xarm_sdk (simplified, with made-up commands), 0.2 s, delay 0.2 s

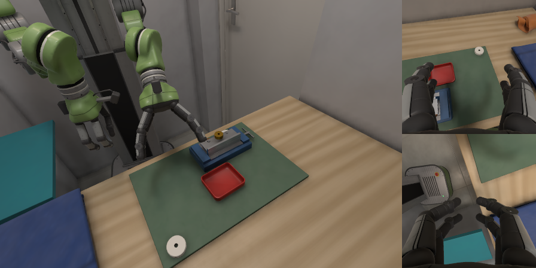R 489 35 130, 0 1 -100, 100 -9 0, 27, tips 18 -22 146, 18 21 147, -18 21 147, -18 -21 147. L 623 216 163, 71 1 -71, 0 -100 -1, 126, tips 18 74 147, 18 -74 147, -18 -74 147, -18 74 147. Base. Camera 978 216 494, -73 15 -66, 28 95 -9
right.set_servo_cartesian([489.1, 35.5, 130.5, -179.8, -0.3, 84.8])
right.set_gripper_position(184)
right.move_thumb(18.4, -21.8, 146.2)
right.move_index(18.4, 21.4, 146.6)
right.move_middle(-18.4, 21.4, 146.6)
right.move_ring(-18.4, -21.4, 146.6)
left.set_servo_cartesian([623.2, 215.7, 163.5, -179.4, -45.1, -0.3])
left.set_gripper_position(850)
left.move_thumb(18.4, 74.0, 146.6)
left.move_index(18.4, -74.1, 146.5)
left.move_middle(-18.4, -74.1, 146.5)
left.move_ring(-18.4, 74.0, 146.6)
base.move(0.0, 0.0, 0.0)

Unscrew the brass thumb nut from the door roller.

right.set_servo_cartesian([491.5, 38.9, 129.1, -179.6, -0.1, 84.8])
right.set_gripper_position(185)
right.move_thumb(18.4, -21.6, 146.1)
right.move_index(18.4, 21.8, 146.7)
right.move_middle(-18.4, 21.8, 146.7)
right.move_ring(-18.4, -21.8, 146.7)
left.set_servo_cartesian([625.7, 219.2, 161.0, -179.8, -44.9, 0.0])
left.move_ring(-18.4, 74.1, 146.5)
base.move(31.0, 72.3, 4.7)
